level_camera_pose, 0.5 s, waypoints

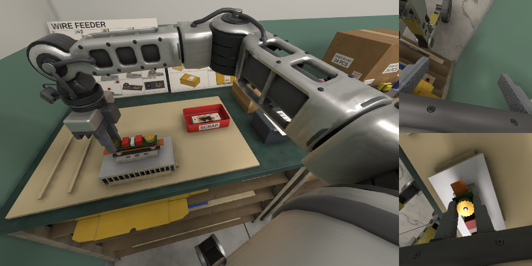R -226 292 259, 0 100 0, -6 0 100, 24. L -313 163 -289, 0 100 0, -86 0 -51, 110. Base. Head -30 45. Camera 409, 0 70 71, 100 0 0
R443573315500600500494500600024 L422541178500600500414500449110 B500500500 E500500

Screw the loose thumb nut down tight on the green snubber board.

R443573315500600500529500596039
